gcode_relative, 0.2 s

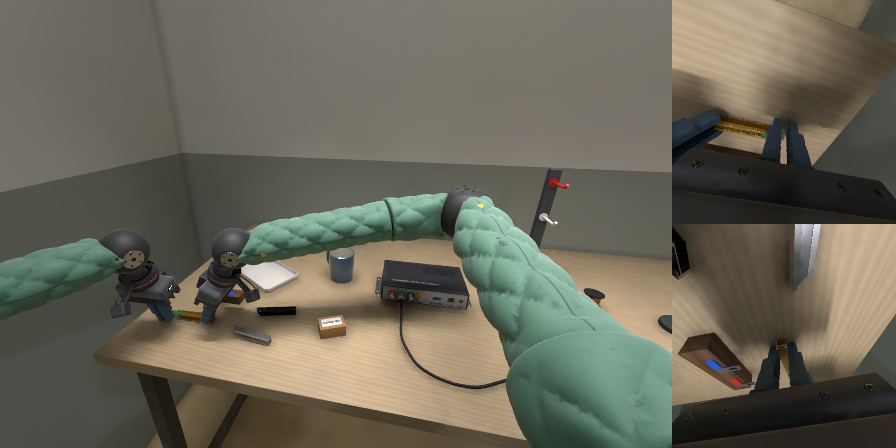R 791 -67 819, 27 34 -90, -78 63 0, 13. L 835 23 823, 20 -16 -97, 63 77 0, 9. Camera 144 -47 1293, 80 -47 -38, -50 -87 0

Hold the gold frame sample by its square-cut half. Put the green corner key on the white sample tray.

T1 G91 G1 X0.0 Y0.0 Z0.0 A0.0 B0.0 C0.0 S0.5
T2 G91 G1 X5.8 Y7.7 Z0.6 A0.0 B0.0 C0.0 S0.0
